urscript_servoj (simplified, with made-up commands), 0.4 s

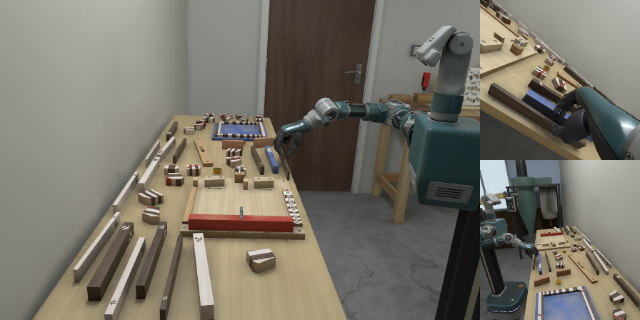R joints 63 84 -58 123 66 -49 31, 513 -268 875, 23 7 -97, 93 26 24, 19, tips 15 29 124, 23 63 125, 6 64 125, -10 40 65, -21 39 59. Torso joints 525. Base. Camera 326 1168 1316, 23 -92 -32, -97 -25 3
servoj([1.0945, 1.4682, -1.0180, 2.1536, 1.1602, -0.8543, 0.5359])
rq_move(204)
set_thumb([0.015, 0.029, 0.124])
set_index([0.023, 0.063, 0.125])
set_middle([0.006, 0.064, 0.125])
set_ring([-0.010, 0.040, 0.065])
set_little([-0.021, 0.039, 0.059])
set_torso([0.525])
set_base([0.000, 0.000, 0.0000])

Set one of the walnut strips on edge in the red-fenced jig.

servoj([1.0406, 1.4797, -1.0491, 2.1586, 1.0845, -0.7833, 0.5808])
rq_move(236)
set_thumb([0.015, 0.035, 0.124])
set_index([0.024, 0.055, 0.125])
set_middle([0.006, 0.056, 0.125])
set_ring([-0.010, 0.040, 0.066])
